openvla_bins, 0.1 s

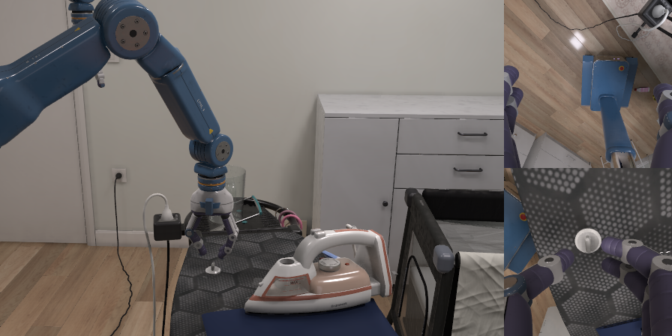R -88 181 1258, -1 95 30, 100 3 -8, 26, tips 0 -22 145, 12 21 146, -12 21 147. L -452 -245 1553, -1 96 30, 68 22 -70, 126, tips 0 75 145, 12 -74 147, -12 -74 147. Camera 1472, 1 -95 -30

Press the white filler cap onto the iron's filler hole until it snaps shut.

128 131 129 127 126 128 34 128 128 128 128 128 128 128 128 128 128 128 128 128 128 128 255 128 128 128 128 128 128 128 128 128
